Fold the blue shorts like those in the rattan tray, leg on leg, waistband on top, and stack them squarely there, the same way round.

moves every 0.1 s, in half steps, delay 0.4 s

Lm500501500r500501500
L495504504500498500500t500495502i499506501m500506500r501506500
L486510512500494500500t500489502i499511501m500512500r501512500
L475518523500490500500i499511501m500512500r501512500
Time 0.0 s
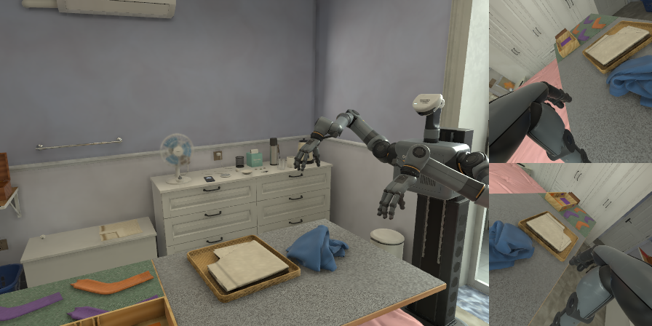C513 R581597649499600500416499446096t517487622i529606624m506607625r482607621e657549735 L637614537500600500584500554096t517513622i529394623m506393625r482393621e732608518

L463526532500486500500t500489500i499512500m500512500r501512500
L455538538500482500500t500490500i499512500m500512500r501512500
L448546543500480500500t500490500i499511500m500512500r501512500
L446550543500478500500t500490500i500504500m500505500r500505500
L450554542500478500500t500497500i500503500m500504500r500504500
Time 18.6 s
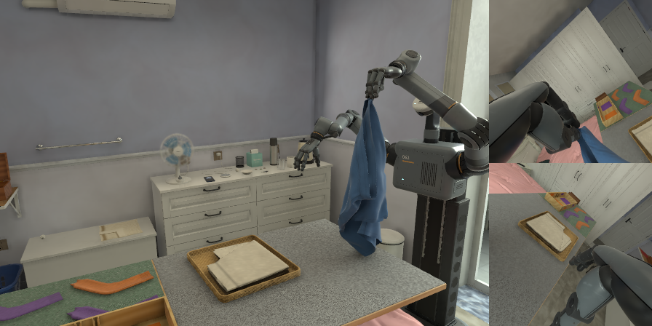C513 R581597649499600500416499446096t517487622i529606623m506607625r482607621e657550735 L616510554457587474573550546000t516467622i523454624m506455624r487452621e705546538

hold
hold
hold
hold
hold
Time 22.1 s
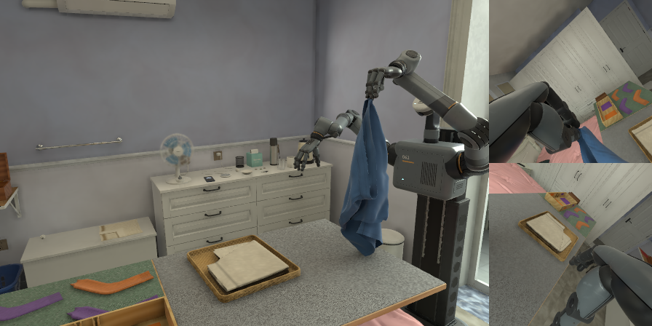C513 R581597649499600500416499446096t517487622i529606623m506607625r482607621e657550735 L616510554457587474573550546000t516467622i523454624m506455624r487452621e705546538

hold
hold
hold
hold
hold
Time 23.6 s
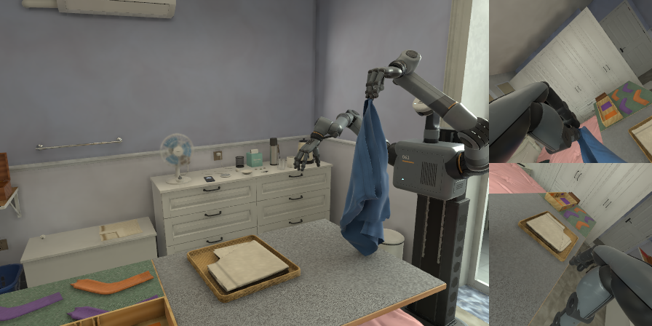C513 R581597649499600500416499446096t517487622i529606624m506607625r482607621e657550735 L616510554457587474573550546000t516467622i523454624m506455624r487452621e705546538

hold
hold
hold
hold
hold
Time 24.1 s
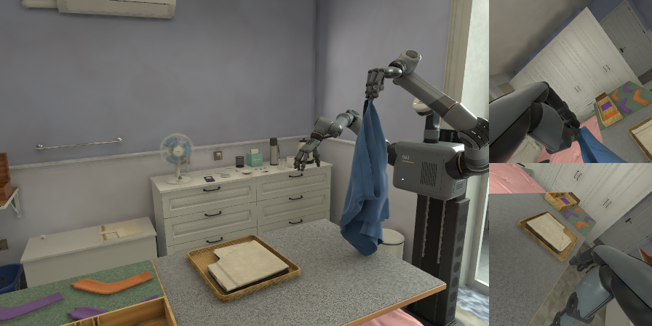C513 R581597649499600500416499446096t517487622i529606624m506607625r482607621e657550735 L616510554457587474573550546000t516467622i523454624m506455624r487452621e705546538

hold
hold
hold
hold
hold
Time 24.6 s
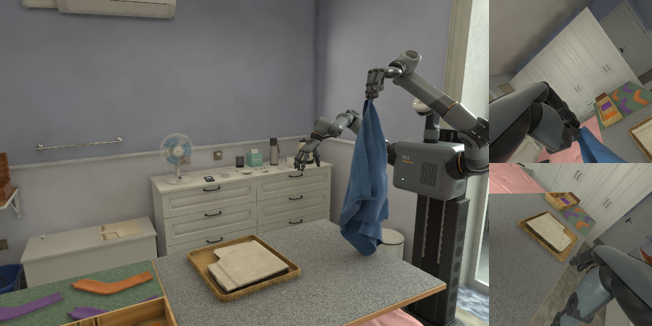C513 R581597649499600500416499446096t517487622i529606623m506607625r482607621e657550735 L616510554457587474573550546000t516467622i523454624m506455624r487452621e705546538

hold
hold
hold
hold
hold
hold
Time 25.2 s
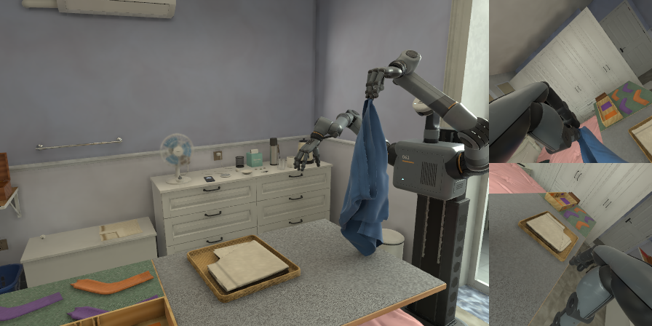C513 R581597649499600500416499446096t517487622i529606624m506607625r482607621e657550735 L616510554457587474573550546000t516467622i523454624m506455624r487452621e705546538

L502496504497502499500
L502496506493506499500
L503494507488512498500
L505492507487516499500
L504490509484520498500
L505490511481522497500
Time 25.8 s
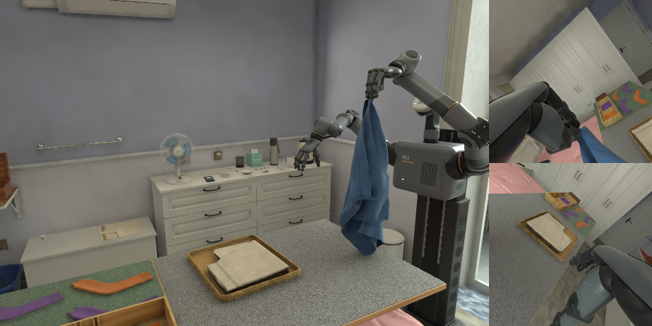C513 R581597649499600500416499446096t517487622i529606624m506607625r482607621e657550735 L616510554458587473573550546000t516467622i523454624m506455624r487452621e705545538

L505490511480522498500
L505490511480522498500
L505490513480524498500
L505490511480524498500
L505492511480522498500
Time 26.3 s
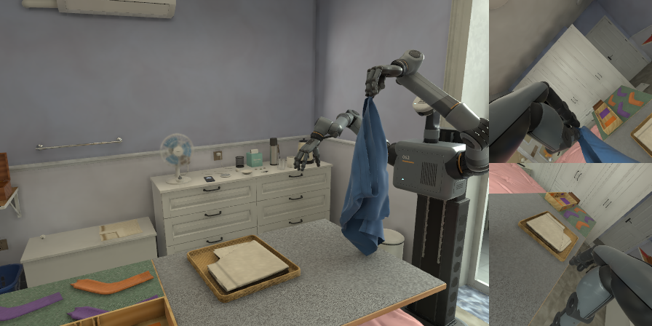C513 R581597649499600500416499446096t517487622i529606624m506607625r482607621e657550735 L617508556455583468580554526000t516467622i523454624m506455624r487452621e707546537

L505492511481522497500
L505494511481524497500
L504494509480522499500
L506494509480522499500
L506494509480524498500
